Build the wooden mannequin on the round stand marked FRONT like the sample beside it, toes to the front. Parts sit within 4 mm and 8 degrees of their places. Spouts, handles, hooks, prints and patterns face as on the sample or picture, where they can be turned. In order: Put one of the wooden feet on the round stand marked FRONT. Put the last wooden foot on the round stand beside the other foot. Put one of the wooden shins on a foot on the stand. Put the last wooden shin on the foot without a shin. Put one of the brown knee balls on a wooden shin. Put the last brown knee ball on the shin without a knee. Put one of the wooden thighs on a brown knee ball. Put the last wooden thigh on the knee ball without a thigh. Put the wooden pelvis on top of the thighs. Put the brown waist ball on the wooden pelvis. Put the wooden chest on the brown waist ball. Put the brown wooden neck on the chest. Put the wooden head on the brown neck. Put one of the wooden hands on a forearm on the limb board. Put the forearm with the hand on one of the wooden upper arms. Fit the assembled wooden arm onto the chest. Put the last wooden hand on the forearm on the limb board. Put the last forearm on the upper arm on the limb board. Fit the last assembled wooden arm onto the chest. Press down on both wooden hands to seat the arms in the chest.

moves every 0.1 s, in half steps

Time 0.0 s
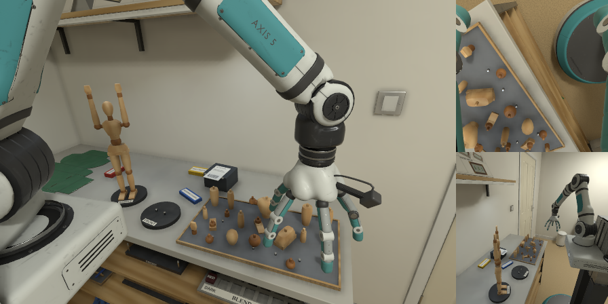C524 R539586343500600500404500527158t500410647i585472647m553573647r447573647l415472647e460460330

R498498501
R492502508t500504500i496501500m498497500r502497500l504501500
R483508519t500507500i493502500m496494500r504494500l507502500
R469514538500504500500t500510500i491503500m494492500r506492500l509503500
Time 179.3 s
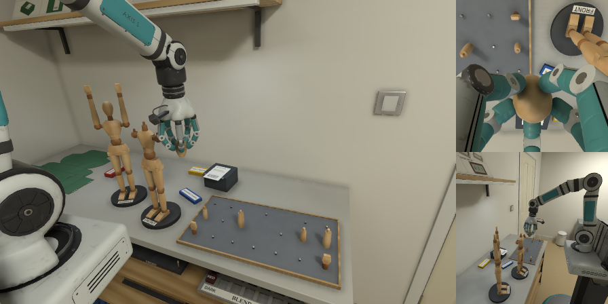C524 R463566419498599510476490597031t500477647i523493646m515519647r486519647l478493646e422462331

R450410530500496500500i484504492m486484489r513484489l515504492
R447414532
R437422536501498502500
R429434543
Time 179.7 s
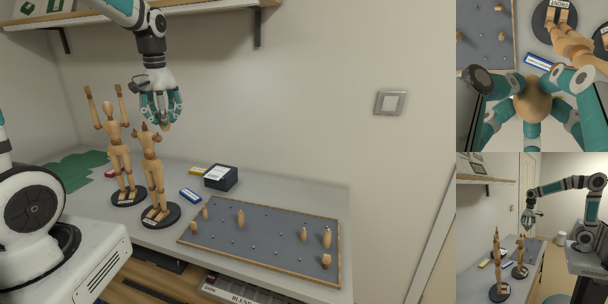C524 R451548426498599510474490596031t500477647i523493646m514519647r486519647l478493646e419462327

R425454544501498502500
R425474544
R437488536
R457498524
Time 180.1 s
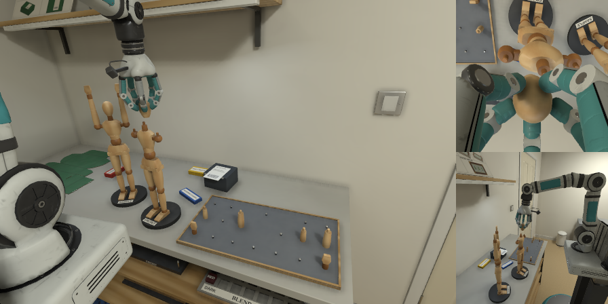C524 R435541436498599510474490596031t500477647i523493646m514519647r486519647l478493646e419462330

R478500512
hold
R501498498
hold
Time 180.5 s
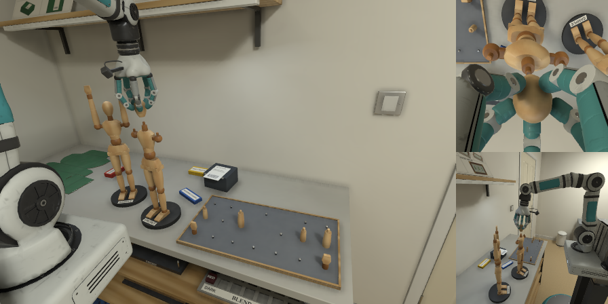C524 R432542438497599510474490596031t500477647i523493646m514519647r486519647l478493646e419462332

hold
R501498498
hold
R503498497t500516492i484503493
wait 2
R503498497
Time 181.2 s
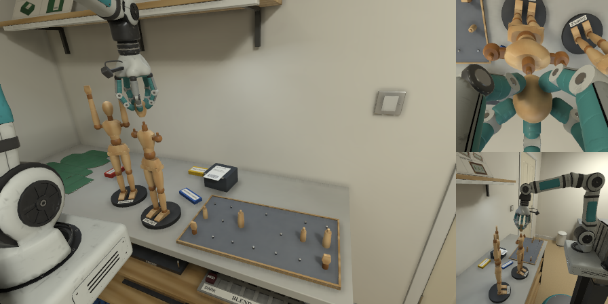C524 R433542437497599510473489596031t500477647i523493646m514519647r486519647l478493646e419462332

hold
R503500497
R503510495502500501500
R503520495507500504500
R503518497l514503493
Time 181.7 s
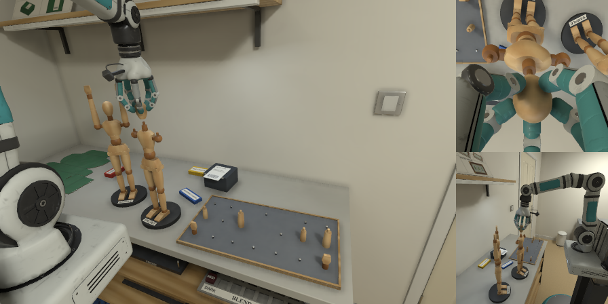C524 R433544437496599512474487596031t500477647i523493646m514519647r486519647l478493646e419462331

R503512497
R501508498
R501508498
R501508498
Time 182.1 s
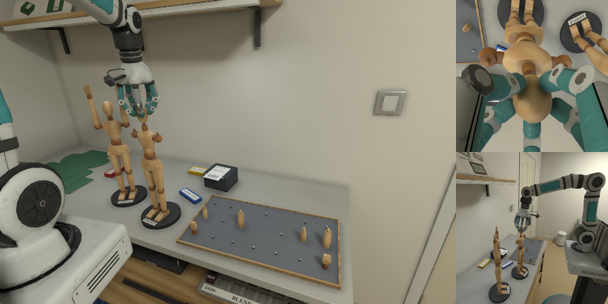C524 R433546437495599513474486595031t500477647i523493646m514519647r486519647l478493646e419462331

R501506498
R501506498
hold
hold
R501512496t500519490i480504490m483480485r516480486l518505491
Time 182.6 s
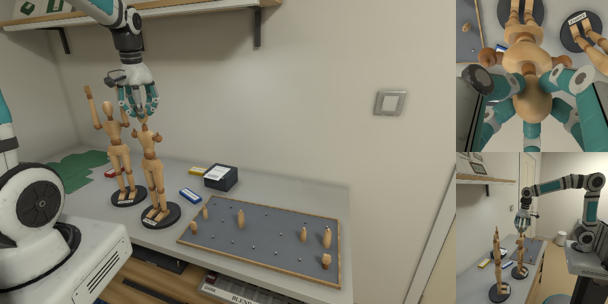C524 R433547437495599514474486595031t500477647i523493646m514519647r486519647l478493646e419462331

R501520496t500520489i479504489m482480484r516479485l519505490
R501524496
R501524496
R501518496
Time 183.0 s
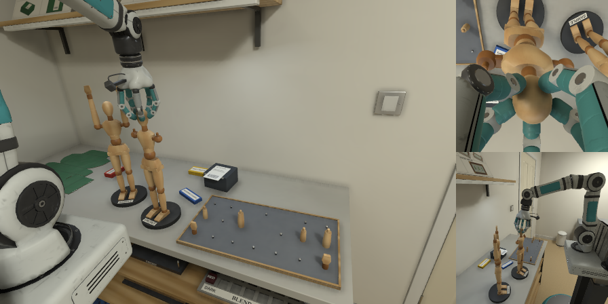C524 R433549437495599514474485595030t500477646i522493646m514519646r486519646l478493646e419462331

Rt500518491i478507487m485479486r515479486l521507487
hold
hold
R502506499
R502496499
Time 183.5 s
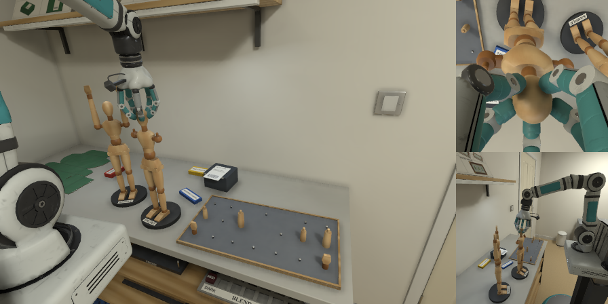C524 R433549437495599514474485595030t500477646i522493646m514519646r486519647l478493646e419462331

R502496499
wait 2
Rt500514493i483505491m488484490r512484490l516505491
R503496497t500505498i494502497m496494497r504494497l506502497
Rt500499500i501500500m500501500r500501500l499500500
hold
Rt500499500m500501500r500501500
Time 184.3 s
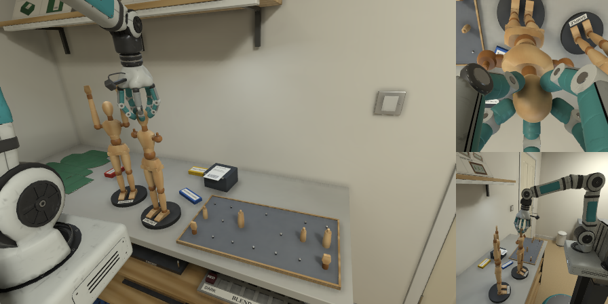C524 R433549437495599513474486595035t500475647i525493647m516521647r485521647l476493646e419462331

Ri500500499m500500499r500500499l500500499
Rt500498499i502499499m501502499r498502499l498499499
Rt500493499i506497500m504505499r496506499l493498500
Ri507497501l493497501
Rt500496500i504498501m502504500r498504500l495498501
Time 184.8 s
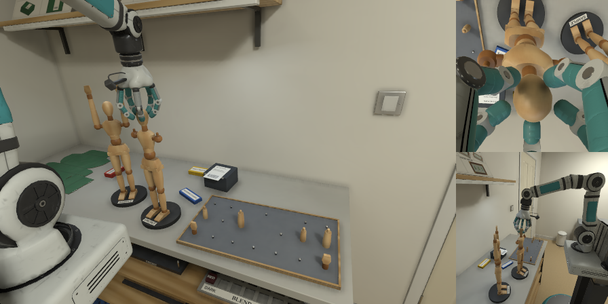C524 R433549437495599513474486595046t500469646i530490646m519525646r482525646l471490646e419462331

R501496498
R501488498
R501476498
R501466498
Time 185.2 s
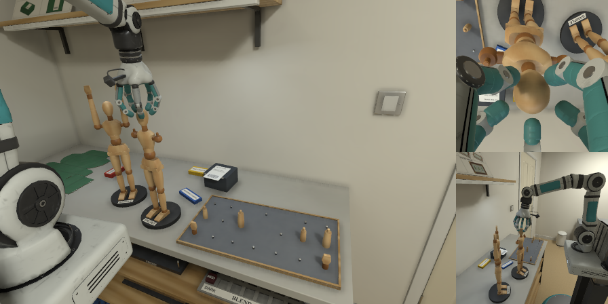C524 R433545437495599513474486595047t500469646i531490647m519526646r482526646l470490646e419462331

R501462498
R501474498
R501490498
hold
hold
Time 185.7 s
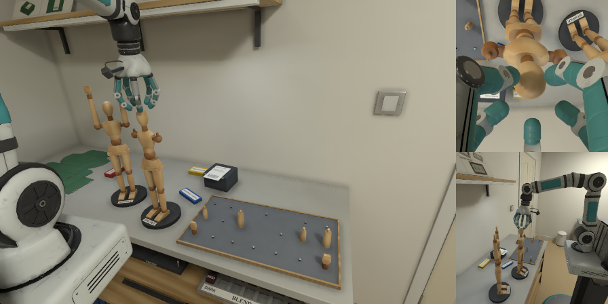C524 R433541437495599513474486595047t500469646i531490647m519526646r482526646l470490646e419462330

R509498479t500503500i496501500m499498500r501498500l503501500
R517498456t500504500i495502500m498497500r502497500l504502500
R525502427t500504500i495502500r502497500
R533508410498502499500t500504500i495502499m498497500r502497500l504502500
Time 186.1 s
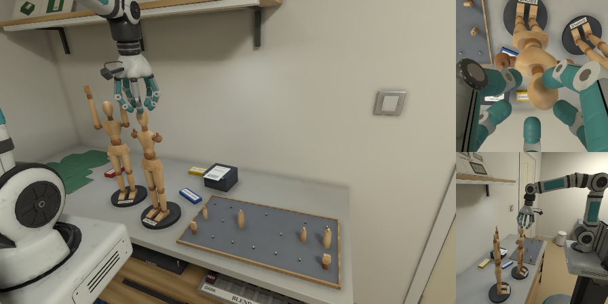C524 R436541429495599513474486595042t500472646i527492647m517524646r483524646l473491646e418462322

R539528408496502499500t500504500i496501499m498497500r502497500l504501500
R542552420496500499500i497501500m498497500r502497500
R543578446496500499500t500502499i496501499m498497499r502497499l503501499
R539596470495502497500t500507496i489503495m494491495r506491495l511503495
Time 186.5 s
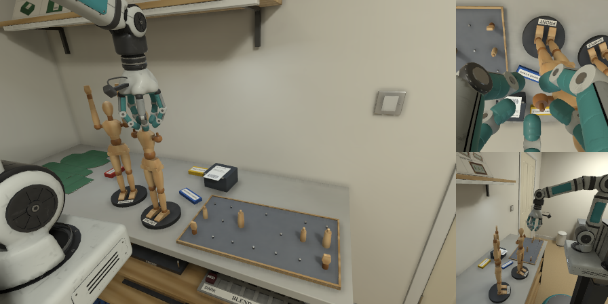C524 R443549414496599512474488596035t500476646i523493646m515521646r485521646l476492646e414463313

R536606488493502498500t500500501i500500501m499499500r501499500l501500500
R534606497493502498500t500503499i496501498m497496498r503496498l505501498
R533606499495502497500t500507497i491503495m494492496r506492496l509503495
R532606497495502497500t500499500i502499500m502502501r498502501l498500501
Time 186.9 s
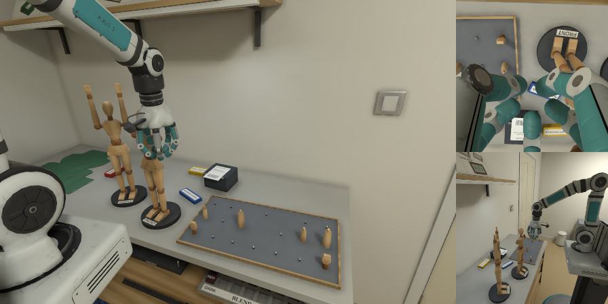C524 R451575411497600507476493597022t500480644i516495644m511515643r489515643l483494643e419462325

R532606497495502497500t500496502i506498503m503504503r497504503l494498503
R532606497
R532606497498502499500
R532604497495502497500
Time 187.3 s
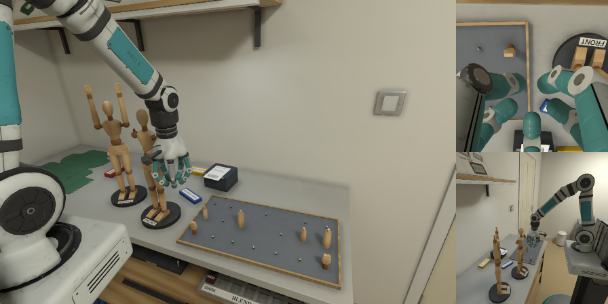C524 R458598411498600503477496597030t500477646i522493646m514519646r486519646l478493646e427465343

R532604497
R532604495498502499500i501500500
R530600496498502499500
R529590498
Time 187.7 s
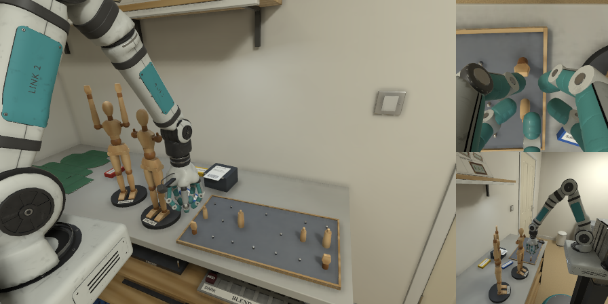C524 R465621411499600500478500598031t500476646i522493646m514519646r486519646l478492646e439473361

R520566497
R513542496
R505518496
R501504498
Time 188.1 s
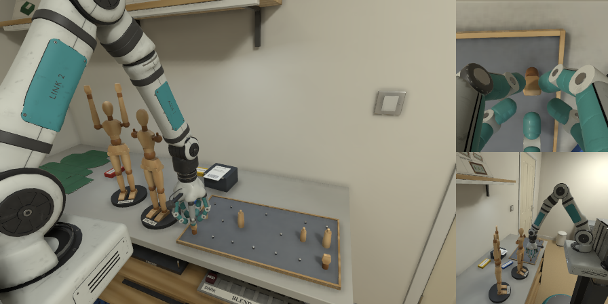C524 R468631410499600500478500598031t500476646i523493646m514519646r486519646l478492646e444479368

hold
hold
hold
R500516500500498500500
R501534502500496500500
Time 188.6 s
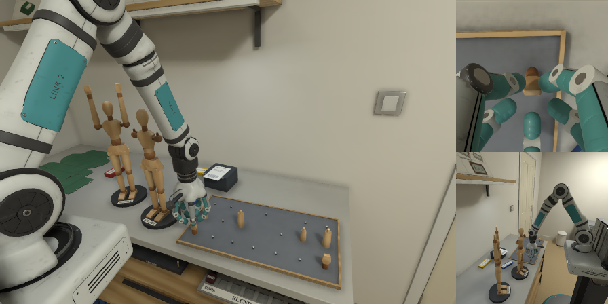C524 R468632410500600500477500597031t500476646i523493646m514519646r486519646l478492646e445479369

R501546502
R500548500
R499542496
R501530496
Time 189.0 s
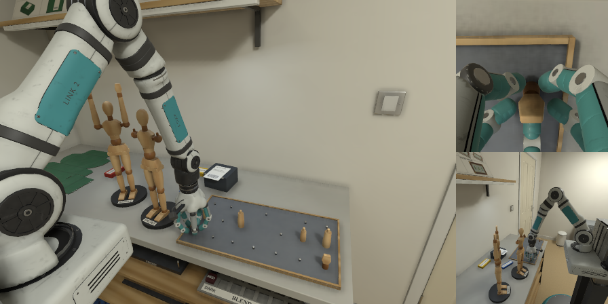C524 R468642411500600500476500597031t500476646i523493646m514519646r486519646l478492646e448486376

R501514498
hold
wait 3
Rt500501500i499500500m499499500r501499500l501501500
Rt500505500i496501500m497497500r503496500l504502500
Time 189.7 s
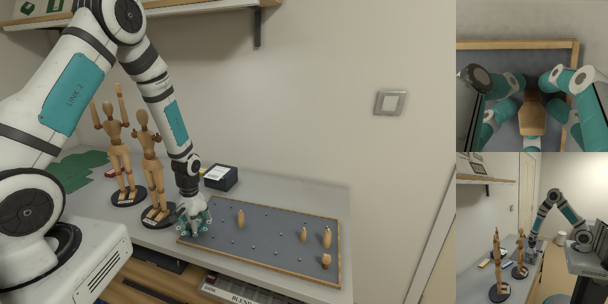C524 R468644411500600500476500597030t500477646i522493646m514519646r487519646l478493646e449487377

hold
Rt500505500i496502500m497496500r503496500l504501500
Rt500505500i495502500m497496500r503496500l505501500
Rt500505500i495502500m498496500r503496500
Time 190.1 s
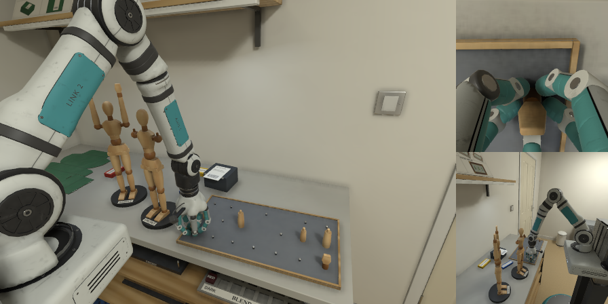C524 R468644411500600500476500597018t500483647i518494647m510514647r490514647l483494647e449487377

Rt500505500i495501500m497496500r503496500l505501500
Rt500505500i495501500m497496500r503496500l505502500
Rt500499500i495502500m498498500r500499500l505502500
R499500498t500499499i500500499m500500499r500500499l505502499
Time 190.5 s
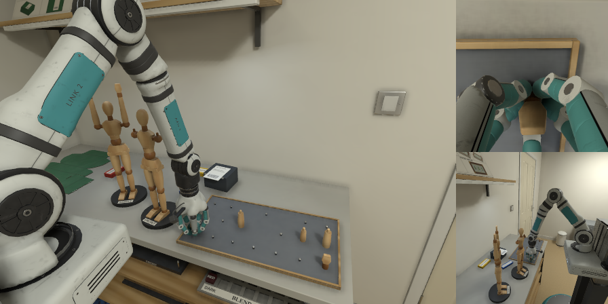C524 R468644411500600500476500597014t500486648i514495648m509513648r491513648l486495647e449487377

Rt500505497i494502496m496494496r505494496l505502497
Rt500510496i488504493m493489493r508489493l511504493
R499498498t500511495i485505492m491487492r509487492l513504491
R499490498t500509496i488504494m493490494r507490494l510503494
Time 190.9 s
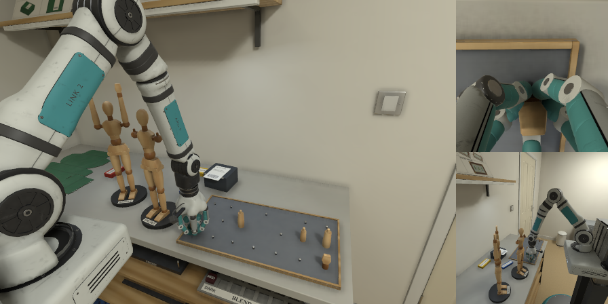C524 R468644411500600500476500597012t500487647i513495647m508512647r491511647l487496647e449487377

R499480498m492490493r508490493l511503493
R501472498500502500500i489505493
R501472498500504500500t500509495
R499482498500504500500i488505493m492489493r509489493
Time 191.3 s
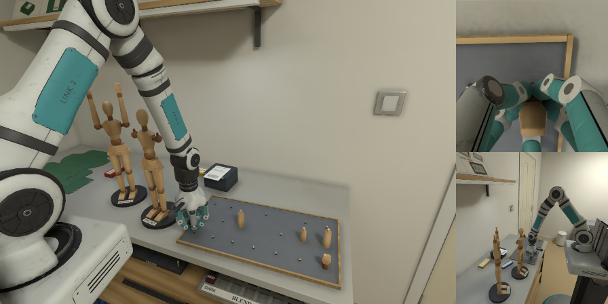C524 R468639411500600500478500598012t500487647i513495647m508512647r491511647l487496646e447484374

Rr509489492
Rt500509495i488505493m492488492l512503493
Rt500510495m491488492r510488492
Ri487505492
R501488498t500510494m491488491r510488491e500490500
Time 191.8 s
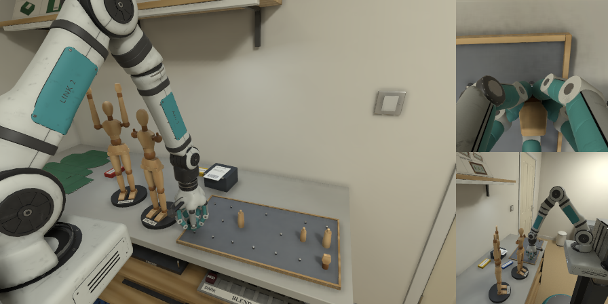C524 R468639411500600500478500598012t500487647i513495647m508512647r491511647l487496646e447484374

R501472498m491487491l513503493e500474500
R499458498t500511494m490487491e500460500
R499452498i486506491r511487490l513503492e498454499
R499454498t500511494e498456501
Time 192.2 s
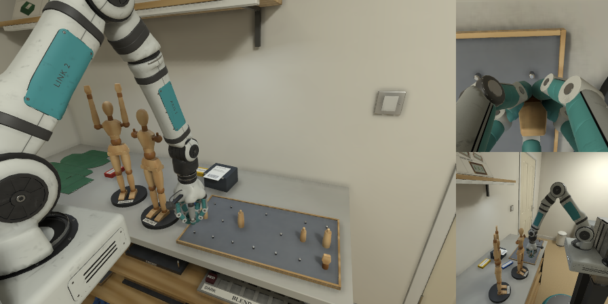C524 R468631411500600500478500598011t500487647i513495647m508512647r491511647l488496646e447476373

R499464498m490487490e502464506
R499482498t500512493e504480505
R502494499
hold
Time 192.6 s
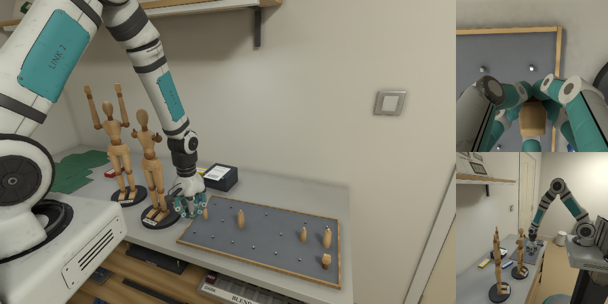C524 R468627411500600500478500598011t500487647i513495646m508512647r491511647l488496646e447471374

hold
hold
R505496509
R511492524
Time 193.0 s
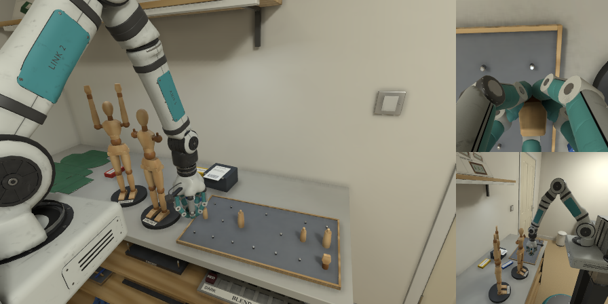C524 R469626412500600500478500598011t500487646i513495646m508512647r491511647l488496646e447471374

R519488545500506500500
R525486559500512500500
R526486563500514500500
R524486558500512500500
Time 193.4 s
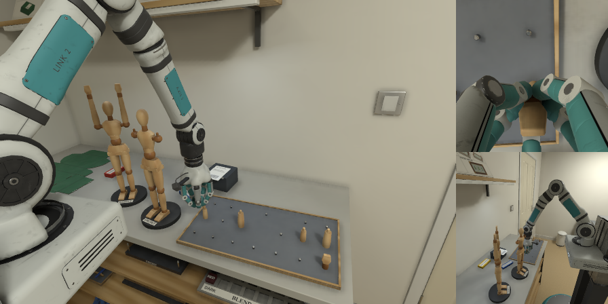C524 R473624423500600500485500599011t500487646i513495646m508512647r491511647l488496646e448474377

R518488543500508500500
R512490528r512487490l513503493
R505494511
R502498501502500499500
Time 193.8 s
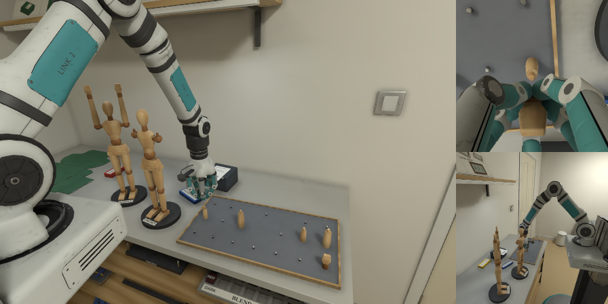C524 R476622430500600499489501599011t500487646i513495646m508512647r491511647l487496646e448476379

hold
hold
R500514500501498502500
R500530500501496504500
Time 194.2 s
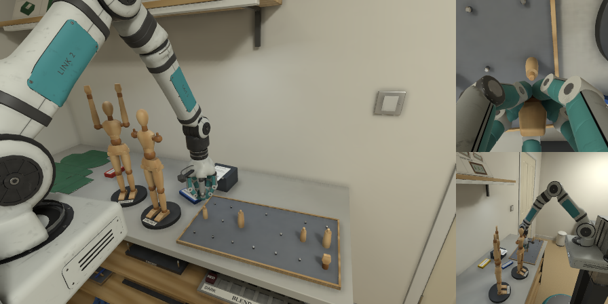C524 R476623430499600500488500599011t500487646i513495646m508512647r491511647l488496647e449477380

R502536499
R501532498501498502500
R501524498
R499514498
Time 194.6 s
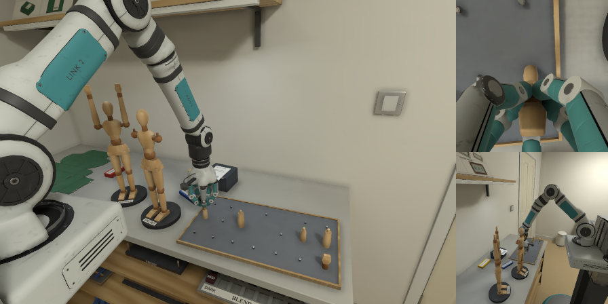C524 R476631431498600500486500599011t500487646i513495646m508512647r491511647l488496647e451481383

R499508498
R499508498
R501506498i487507492r513487490l512503493
R501504498
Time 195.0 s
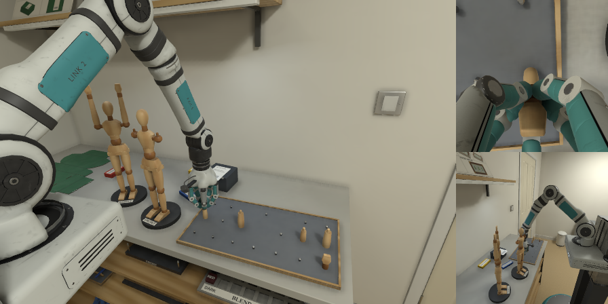C524 R476632431498600500486499599011t500487646i513496646m508512646r491511647l487496647e452483384

R499504498
hold
hold
hold
